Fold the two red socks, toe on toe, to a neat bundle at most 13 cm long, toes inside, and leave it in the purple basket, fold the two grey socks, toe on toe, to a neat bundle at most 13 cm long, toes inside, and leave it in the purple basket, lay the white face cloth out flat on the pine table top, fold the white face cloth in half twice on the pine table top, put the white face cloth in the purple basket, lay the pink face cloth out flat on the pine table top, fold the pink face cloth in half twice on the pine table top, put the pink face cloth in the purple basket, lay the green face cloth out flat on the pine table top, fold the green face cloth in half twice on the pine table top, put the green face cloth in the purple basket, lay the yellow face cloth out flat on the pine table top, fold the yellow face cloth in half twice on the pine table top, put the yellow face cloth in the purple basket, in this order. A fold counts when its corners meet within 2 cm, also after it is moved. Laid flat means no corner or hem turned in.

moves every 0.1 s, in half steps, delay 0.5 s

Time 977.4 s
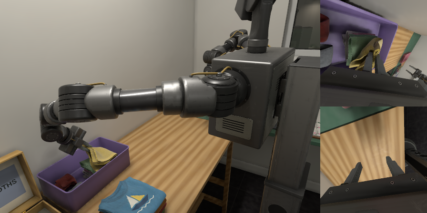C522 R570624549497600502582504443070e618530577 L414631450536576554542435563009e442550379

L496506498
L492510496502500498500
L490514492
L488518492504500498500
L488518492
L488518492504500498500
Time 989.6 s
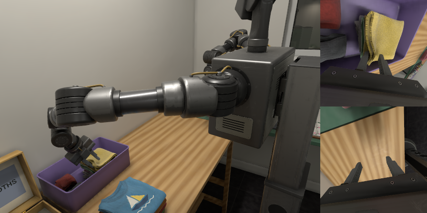C522 R570624549497600502582504443070e618530577 L422642438534587537558450565029e442551374

L496502496492500508500
L496504496492500506497
L496504498494500506500
L496504496494500508497
L496502494492500508500
L496502494492500506497
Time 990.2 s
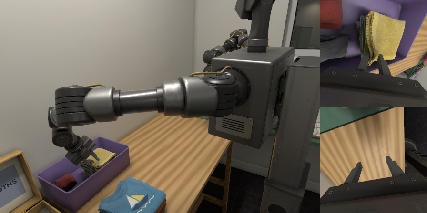C522 R570624549497600502582504443070e618530577 L422642437532588535559453566026e442550373

L498502498496500504500
L498502500498500502497
hold
L500500498500500500497
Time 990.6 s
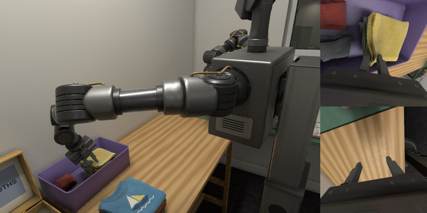C522 R570624549497600502582504443070e618530577 L421643436527591530561459568020e442549375

hold
L500498500500500500497
hold
L500500500500500500497
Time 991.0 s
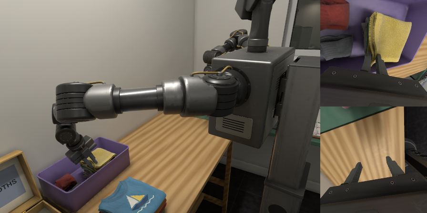C522 R570624549497600502582504443070e618530577 L421643436525593528562463569014e442549375

hold
hold
hold
hold
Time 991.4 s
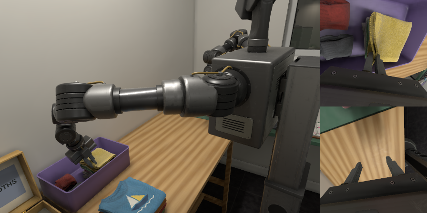C522 R570624549497600502582504443070e618530577 L421643436525593528562463569008e442549375

L504490504504500496500
L508478506508500494500
L510470508510500492500
L512468510510500492500
L512470512508500492500
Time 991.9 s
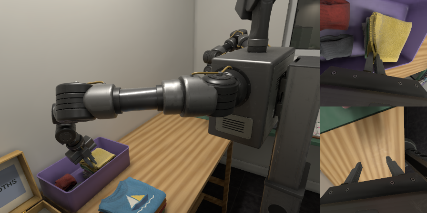C522 R570624549497600502582504443070e618530577 L421643436525593528562463569006e442549375

L512470512506500492500
L514474512506500492500
L514476512506500492500
L512480510508500494500
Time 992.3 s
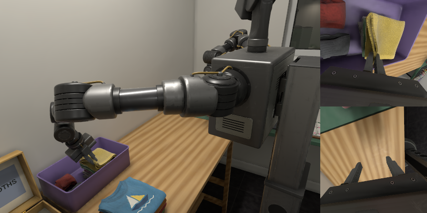C522 R570624549497600502582504443070e618530577 L422639437529590532560457567006e442548373

L510482508506500494500
L508490506504500496500
hold
hold
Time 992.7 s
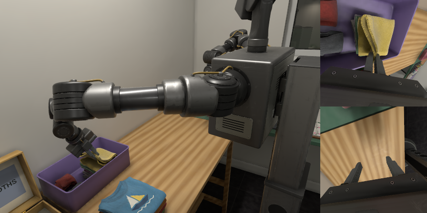C522 R570624549497600502582504443070e618530577 L424634440533587536558451565006e442546372

hold
L500500498
hold
hold
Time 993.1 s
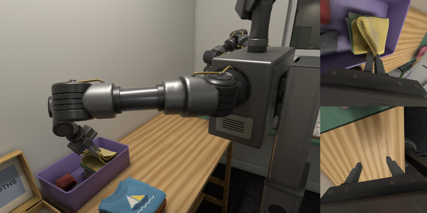C522 R570624549497600502582504443070e618530577 L426631441535585539556447564006e442546370

L498504498504500496500
L496510494506500494500
L494516490508500494500
L494520488508500494500
L494522488508500492500
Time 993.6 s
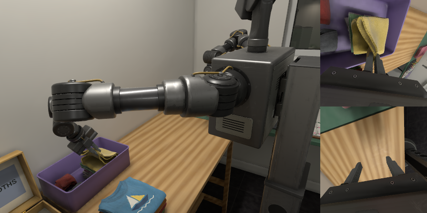C522 R570624549497600502582504443070e618530577 L426631441535585539556447564006e442546370

L494522488508500492500
L494524490510500492500
L496526490510500490500
L496528492512500490500
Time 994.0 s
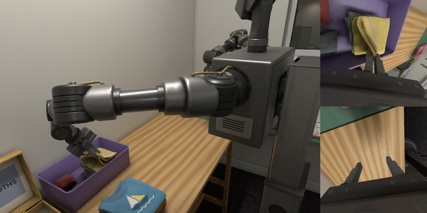C522 R570624549497600502582504443070e618530577 L425633440538583542555444562006e442548370

L496526492510500490500
L496524494508500492500
L498518496506500494500
L498516498506500496500
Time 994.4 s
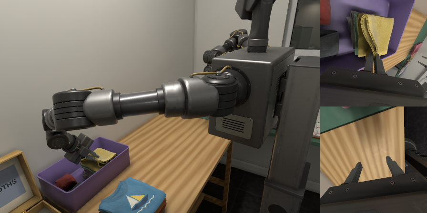C522 R570624549497600502582504443070e618530577 L424637438542578546552438558006e443552369

L498512498504500496500
L498510500
L498506502
hold
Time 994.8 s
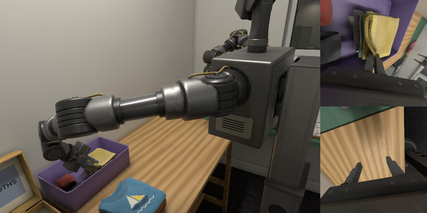C522 R570624549497600502582504443070e618530577 L423643436546572551548431554006e443558371

L500502502500500500507
L500500500
L500500500
hold
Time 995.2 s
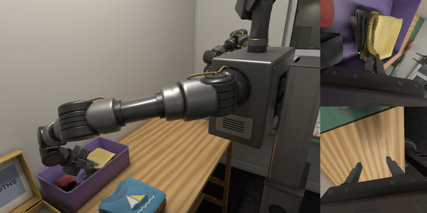C522 R570624549497600502582504443070e618530577 L423645436548569553546428552006e443561372

hold
hold
L502498502500500500510
L502496502
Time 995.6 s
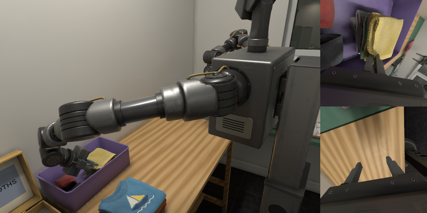C522 R570624549497600502582504443070e618530577 L423646436548569553546428552007e443561373

L504494504500500500497
L504494504500500500507
L504494504
L502494502500500500512
L500496498
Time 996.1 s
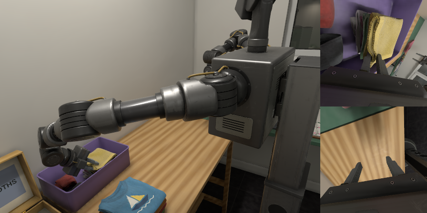C522 R570624549497600502582504443070e618530577 L423645436548570553546428552017e443561373

L496498494
L492498490
L490498488500500500505
L488498488
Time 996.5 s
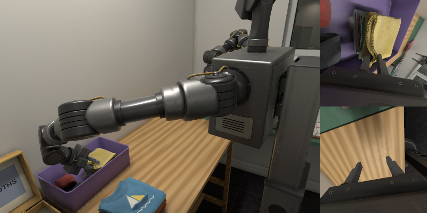C522 R570624549497600502582504443070e618530577 L423644437548570553546428552025e443560372

L487500486
L487498486
L487498486500500500509
L487494486498498502500
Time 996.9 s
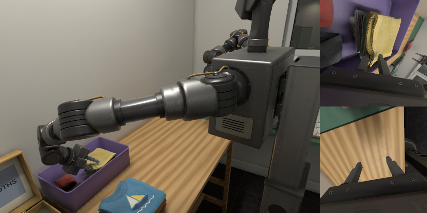C522 R570624549497600502582504443070e618530577 L423644436548570553546428552030e443560372

L487490486496496504506
L486484488494494506500
L486482488494494506507
L486478491494496506500
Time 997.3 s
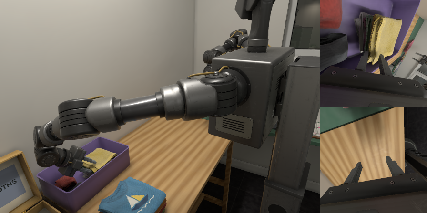C522 R570624549497600502582504443070e618530577 L420644433548570553546428552037e443560373

L490478494492496508507
L490478498490496508500
L492482496490496508500
L496488498
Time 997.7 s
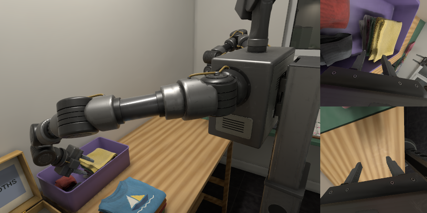C522 R570624549497600502582504443070e618530577 L417641430545572553547431555052e443558372

L500496500498498502500
L500500500
hold
hold
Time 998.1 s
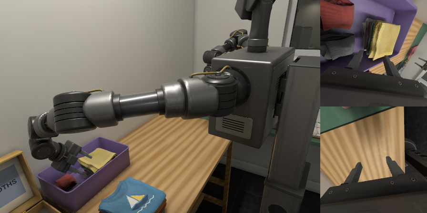C522 R570624549497600502582504443070e618530577 L415637429540577549548437561060e443553369

L506492498490500508504
L512484494481498515507
L520474493475496519500
L526472489475496517503
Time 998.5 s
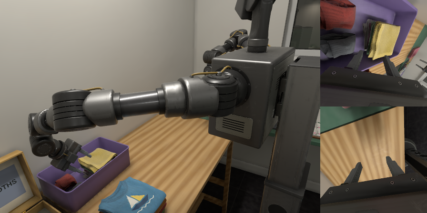C522 R570624549497600502582504443070e618530577 L415636429538579549548438562060e443552368

L528470489475496517500e507456478
L530474487475498517505
L539478485475498517500
L551482482475498517505
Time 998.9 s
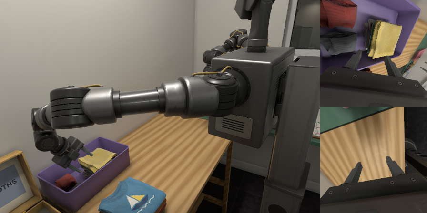C522 R570624549497600502582504443070e618530577 L416635428532585542551447567067e443549366

L559486480475496517500
L561488478475496517504
L557490480473496517500
L545490484475498515500
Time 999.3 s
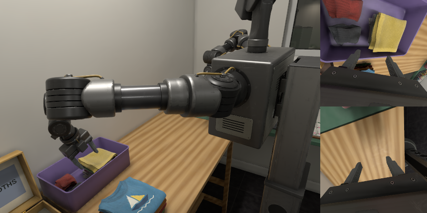C522 R570624549497600502582504443070e618530577 L422629426521594528555465576075e444541362

L526494491484500509500
L510498496
L502500498498500500500
hold
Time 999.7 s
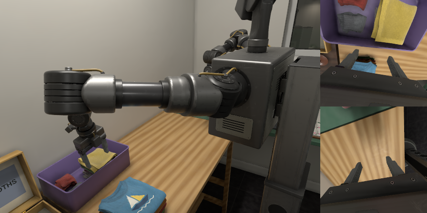C522 R570624549497600502582504443070e618530577 L433627422508599512556485582084e446536359

hold
L496502504500484502500
L492502510502468502500
L488502514502460502500e498500510
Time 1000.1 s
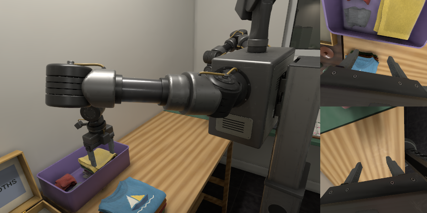C522 R570624549497600502582504443070e618530577 L438625420502600503556497583084e445534363

L483502515502460502500e497498514
L481502517502460502500e497498518
L481502519502460502503
L479502521502458502500
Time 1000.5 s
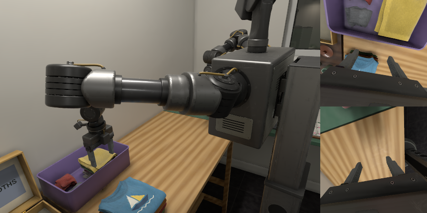C522 R570624549497600502582504443070e618530577 L437626420501600503550497586084e445534363

L479502521500460502500
L479504523500460502500
L477504523502460502500
L477504521502460504500
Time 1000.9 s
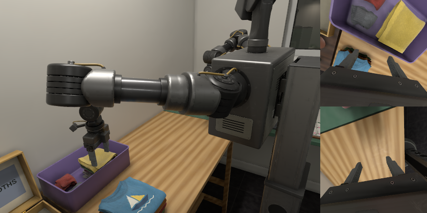C522 R570624549497600502582504443070e618530577 L434626424499600504525496597084e445534365

L479504519502460504500
L479508519502460502500
L479514519504460500500
L479520521504460500500
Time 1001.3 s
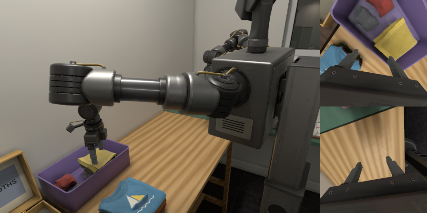C522 R570624549497600502582504443070e618530577 L430627428497600504497496600087e444535370

L479522521506460500500
L479524521506460500500e497512524
L479522521506460502500e497516522
L479522521504460502500e497518522
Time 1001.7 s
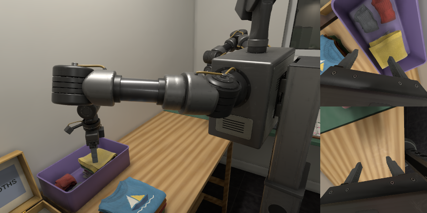C522 R570624549497600502582504443070e618530577 L425628432494600504470494595087e443536374

L481522519504458500500e497522520
L483520515506460500500e497516514
L488516512506462500500
L494508506504476502500
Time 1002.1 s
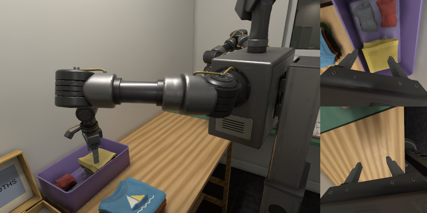C522 R570624549497600502582504443070e618530577 L421633436493600506445491583087e442540378

hold
L500498502500498500500
hold
L500500500
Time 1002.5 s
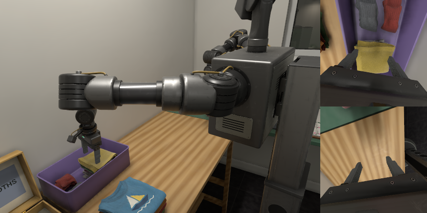C522 R570624549497600502582504443070e618530577 L418637440491599507424489564087e442543382

hold
L500506498500498500500
L498512496500492498500
L496520494500488498500
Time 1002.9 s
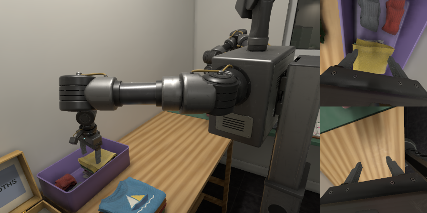C522 R570624549497600502582504443070e618530578 L417637441490599507419488558087e442544383

L494524494500486496500
L496524496500488498500
L500518498500492498500
L500512500
L500508500500500500497
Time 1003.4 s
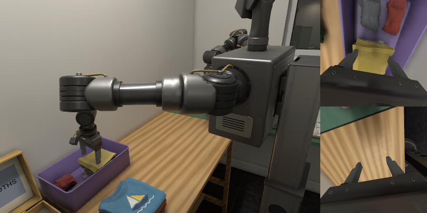C522 R570624549497600502582504443070e618530578 L417639440490599507418488556087e441545383

L500506500500500500509
L498502500
L496500500500500500500
L494500502
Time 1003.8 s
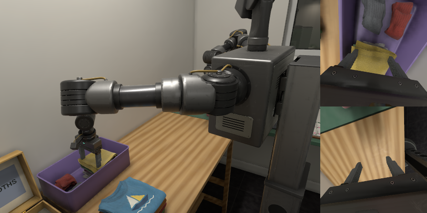C522 R570624549497600502582504443070e618530578 L416643439491599506414490550087e441548384

L494500502
L494500502
L494500502
L494500502
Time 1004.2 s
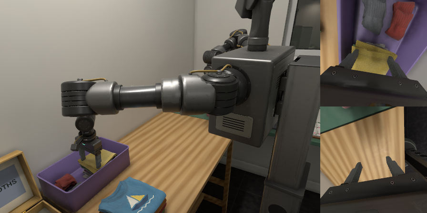C522 R570624549497600502582504443070e618530578 L416644439492599506414490549084e441549384

hold
hold
hold
hold
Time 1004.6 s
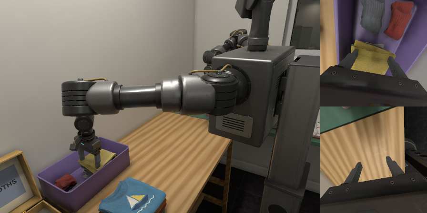C522 R570624549497600502582504443070e618530578 L415644440492599506414490549086e441549385

L498500502
L496500502
L496500502
L498500502
L498496502
L500492502
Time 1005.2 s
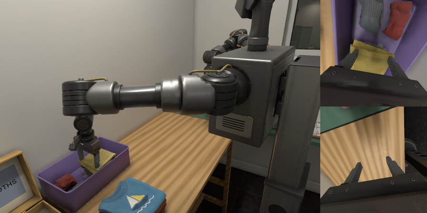C522 R570624549497600502582504443070e618530578 L414644440492599506414490550086e441549385

L500488500
L502484500500502500500
L504478500500506502500
L510474500500512502500
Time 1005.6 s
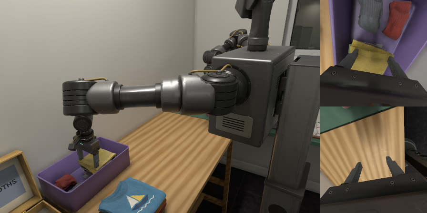C522 R570624549497600502582504443070e618530578 L413644441492599506414490549086e441549386

L512472500500514504500
L514474499500514504500
L508484498
L504492500500504500500
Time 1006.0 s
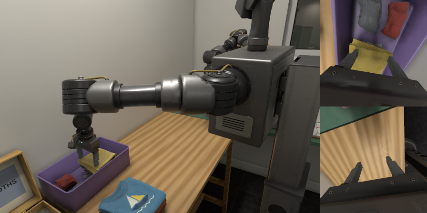C522 R570624549497600502582504443070e618530578 L414642441492599506414490550086e441548386

L500500500
hold
hold
L514484497500502500503
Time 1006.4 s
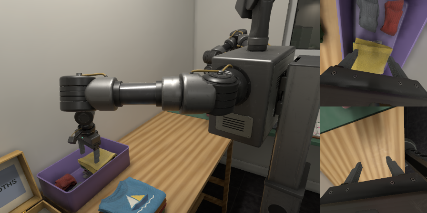C522 R570624549497600502582504443070e618530578 L416637441489599507419488558086e441545383

L528468491500504500504
L541458485500504500500
L547460480500504500506
L555472478500506500500
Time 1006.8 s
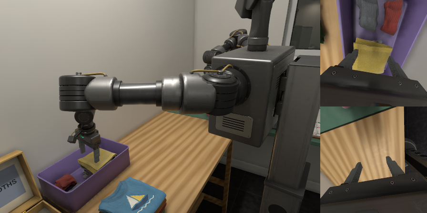C522 R570624549497600502582504443070e618530578 L416636441490599507420488558086e442544383

L561486474500506500507
L571496469498506500500
L575496467500504502505e507494468
L575496467500504502500e507490472
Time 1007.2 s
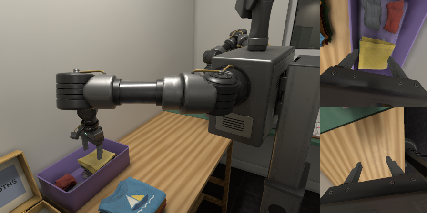C522 R570624549497600502582504443070e618530578 L422630439490599507421488560086e442542379

L571496469500506500500e507490478
L561496474
L549500478500504500500
L528500487e502492496
